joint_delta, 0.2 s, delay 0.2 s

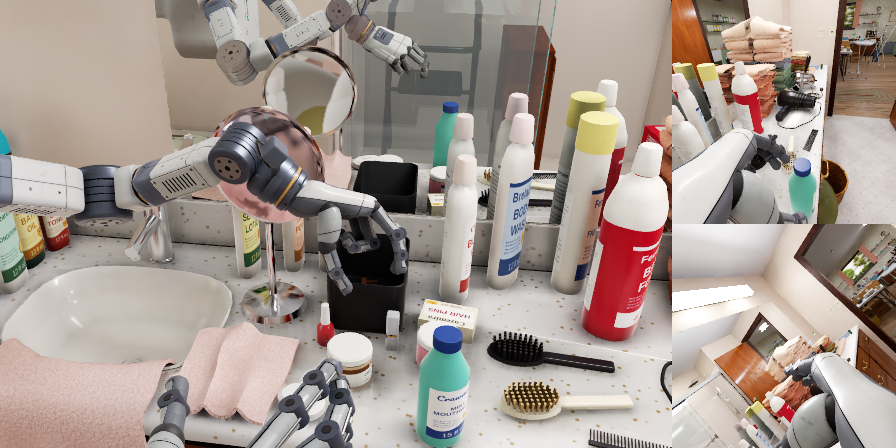R joints 28 14 3 100 -93 53 -149, 522 -70 395, 5 100 6, 96 -6 26, 96, tips 15 -12 123, 21 106 124, 4 106 125, -13 107 122, -28 104 102. L joints 34 52 -15 101 43 -64 62, 569 296 254, 40 -41 -82, -83 -54 -14, 57, tips 15 -11 124, 24 -83 125, 7 -83 125, -10 -40 66, -21 -39 60. Torso joints 628. Camera 634 -405 716, -13 86 -49, 99 15 0

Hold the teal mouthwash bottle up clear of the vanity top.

R500500500500501500500500 L725376354235500465271501t500500500i500500500m500500500l500500500
